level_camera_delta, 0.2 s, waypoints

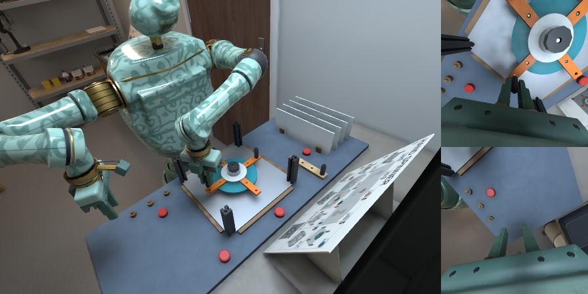R -339 453 332, 0 100 0, 31 0 -95, 30. L -115 533 469, 0 100 0, 93 0 -38, 14. Base. Camera 1452, -9 65 76, 99 13 0

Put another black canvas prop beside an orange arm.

R500500500 L500503500500500500486 B500500500
